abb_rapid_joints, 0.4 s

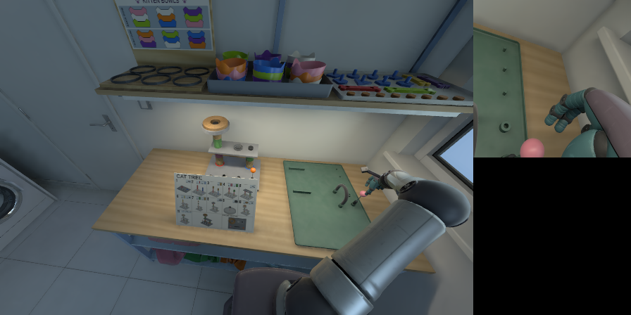R joints 51 62 13 61 -4 22 -14, 591 -479 164, 0 0 -100, 84 -54 0, 49, tips 15 15 124, 24 79 125, 6 79 125, -10 40 66, -21 39 60. Torso joints 774. Base. Camera 24 160 865, 72 8 -69, 11 -99 0
MoveAbsJ [51.5,61.9,12.6,60.5,-3.6,22.1,-13.5], vmax, fine, tool0;
g_MoveTo 48.9;
Set_thumb [14.8,15.0,124.0];
Set_index [23.9,78.9,125.1];
Set_middle [5.9,78.9,125.1];
Set_ring [-9.8,39.8,66.0];
Set_little [-21.5,38.8,59.8];
Set_torso [773.9];
Set_base [0.0,0.0,0.0];

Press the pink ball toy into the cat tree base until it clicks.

MoveAbsJ [51.4,65.9,12.5,60.2,-3.6,18.3,-13.9], vmax, fine, tool0;
g_MoveTo 49.2;
Set_thumb [14.9,14.8,124.0];
Set_index [23.9,79.1,125.1];
Set_middle [5.8,79.0,125.1];
Set_ring [-9.8,39.8,65.9];
Set_little [-21.2,38.8,60.0];
Set_base [0.0,0.1,0.0];
